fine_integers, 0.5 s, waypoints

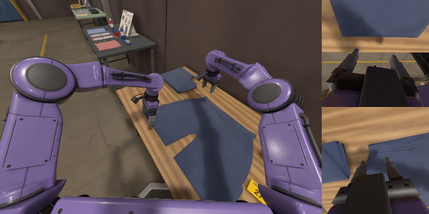R 697 -296 132, 12 -18 -98, -83 -55 0, 57. L 485 88 92, -22 21 -95, -89 -45 11, 94. Base. Camera 128 2 585, 66 2 -75, 3 -100 0
69696,-29611,13171,26656,-14356,2852,5658,48465,8832,9197,-25800,16194,4644,9400,0,0,0

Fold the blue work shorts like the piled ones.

69684,-29582,13192,26652,-14357,2842,5658,56774,6433,12458,-27280,15452,504,9400,8,0,3
